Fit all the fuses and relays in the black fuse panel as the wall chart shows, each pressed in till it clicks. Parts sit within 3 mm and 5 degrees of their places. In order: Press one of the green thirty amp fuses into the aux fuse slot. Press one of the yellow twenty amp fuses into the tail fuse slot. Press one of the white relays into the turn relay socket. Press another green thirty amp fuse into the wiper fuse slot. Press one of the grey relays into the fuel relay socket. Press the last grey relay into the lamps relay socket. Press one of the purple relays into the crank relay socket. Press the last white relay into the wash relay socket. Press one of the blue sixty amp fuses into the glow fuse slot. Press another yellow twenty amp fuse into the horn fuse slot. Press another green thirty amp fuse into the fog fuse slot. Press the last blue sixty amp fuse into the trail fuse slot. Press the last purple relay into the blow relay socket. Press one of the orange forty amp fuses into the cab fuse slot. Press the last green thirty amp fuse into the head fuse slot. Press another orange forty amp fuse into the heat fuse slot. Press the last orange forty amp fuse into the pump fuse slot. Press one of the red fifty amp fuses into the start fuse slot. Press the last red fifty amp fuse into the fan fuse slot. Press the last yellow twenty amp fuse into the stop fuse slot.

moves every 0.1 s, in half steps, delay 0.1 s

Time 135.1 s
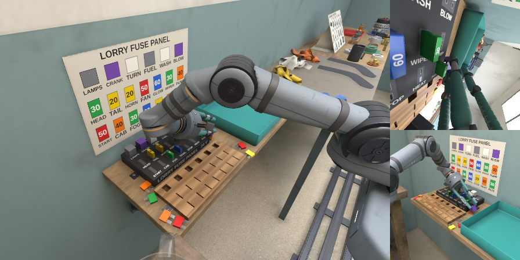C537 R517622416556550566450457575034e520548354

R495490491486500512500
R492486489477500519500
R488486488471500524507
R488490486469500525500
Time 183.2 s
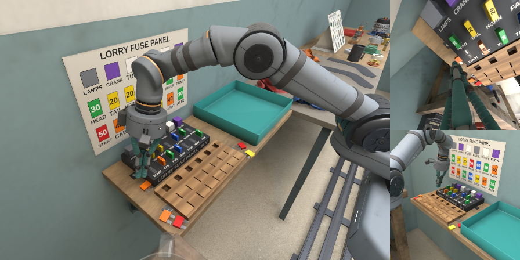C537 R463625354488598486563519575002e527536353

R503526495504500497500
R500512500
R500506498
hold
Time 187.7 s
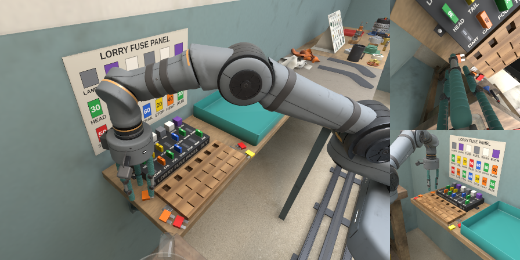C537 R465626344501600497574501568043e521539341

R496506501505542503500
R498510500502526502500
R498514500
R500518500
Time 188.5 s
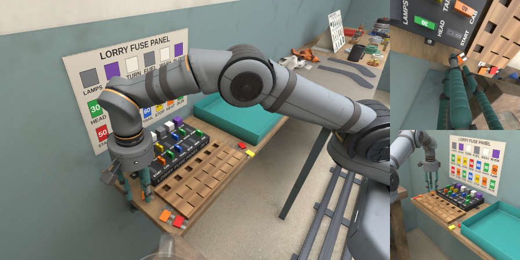C537 R463629344499600500592501539043e521539340

hold
hold
R498500502500512500500
R499502504500522500500
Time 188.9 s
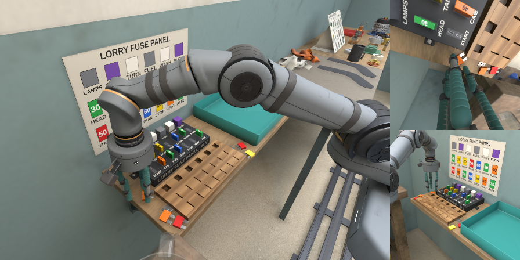C537 R463629344499600500592501538043e521539340

R497504507500526500500
R497506507500526500500
R499512504500516500500
R498516500500506500490
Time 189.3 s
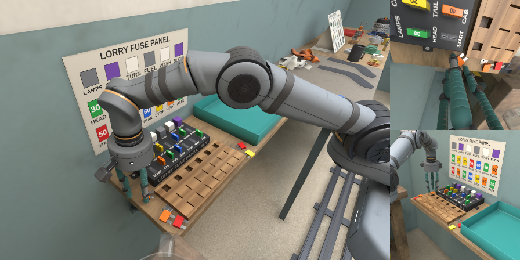C537 R463631346499600500598501521043e520540341

R500512500
R500506500
hold
hold
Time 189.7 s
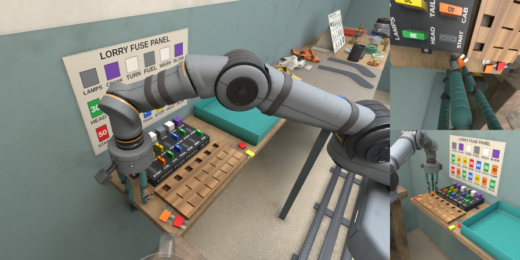C537 R463633346499600500598501519035e520542341

R500486500
R500468500500498502500
R500446502497494505500
R501434504491488507500
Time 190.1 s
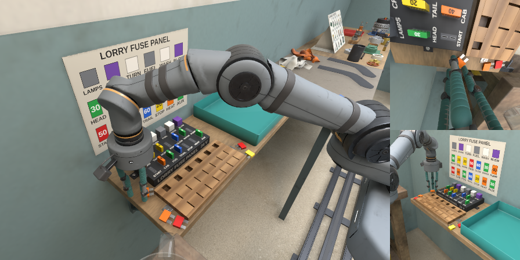C537 R463626346498600499598502521035e522537341

R501448508482478515500
R500472512477468523500
R502490516474462530500e553482571
R502498514473460534500
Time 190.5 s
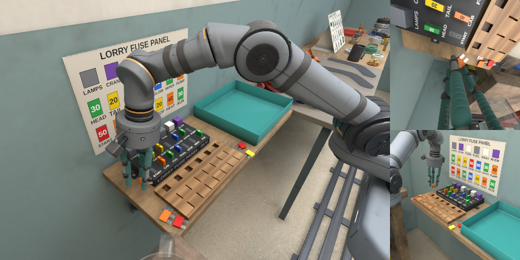C537 R463619348486598486591518537035e528531348

R500502514475460538500
R500502514477462540500
R500502514479466539500
R500502514481470537500
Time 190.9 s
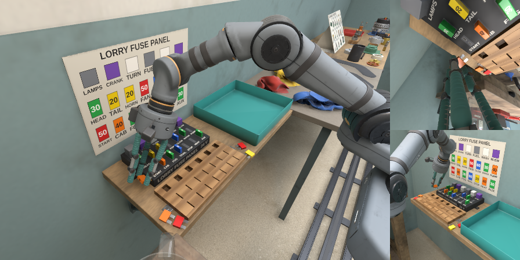C537 R463619350468587464568548555035e539531363

R499504510488478526500
R499506504492488517500
R498510498495494509500
R502514500
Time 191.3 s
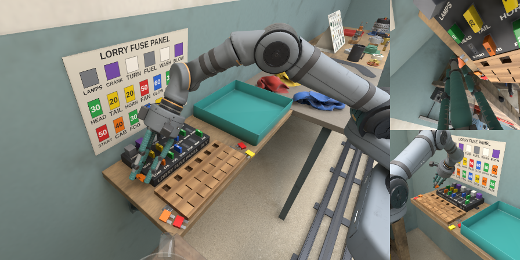C537 R463620352459578452550563560035e544537372

R500510502
R500506500
R500502500
hold
hold
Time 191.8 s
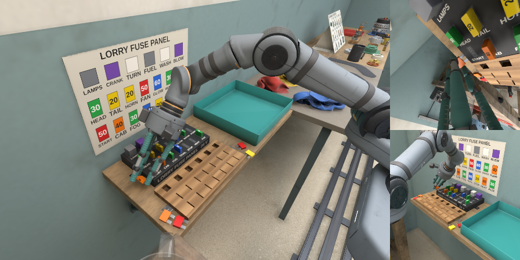C537 R463622352459577452549563559035e544538372

R503498506
R507496509
R510492513
R510492511
R510494515
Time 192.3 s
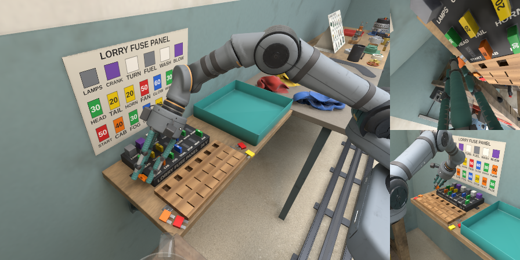C537 R465620354459577452549564559035e545537373

R512494514
R510496513
R507498509502500500490
R503498504
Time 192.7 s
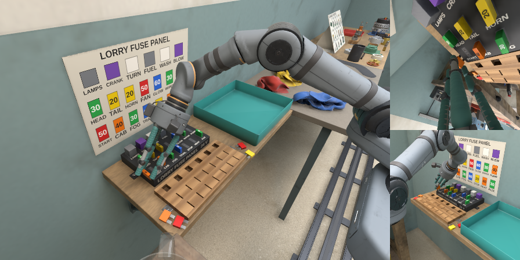C537 R467619356459577451549564559035e547536374

R500500500
hold
hold
hold
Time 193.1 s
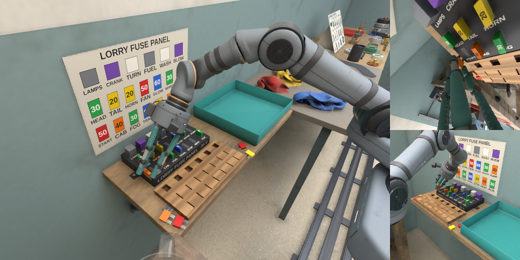C537 R467619357459578452550563560034e547536374

hold
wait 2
R500484500
R503466504
R515456520
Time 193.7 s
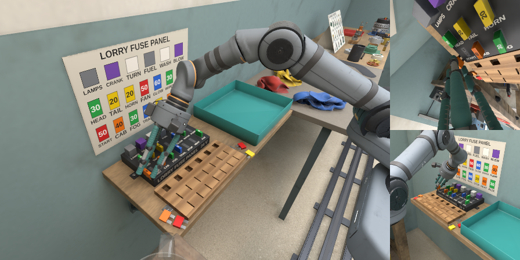C537 R467618357459578452550563560034e547535374

R530456538498500500500
R545470564496500501500
R556488581494500503500
R561500586
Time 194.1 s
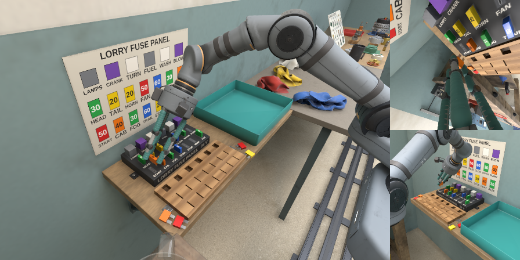C537 R475610367458577452549564559034e556530381

R560502584496498503500
R560500584496498503500
R560500584496500503500
R558504583496500501500
